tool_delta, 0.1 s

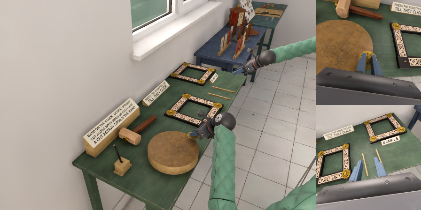R 489 718 1391, -63 64 44, 58 0 82, 34. L 171 812 919, -54 70 46, 65 0 76, 15. Base. Camera 1688, 0 57 82, 100 1 0

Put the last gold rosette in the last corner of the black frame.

R500500500 L510563509492500509485 B500500500
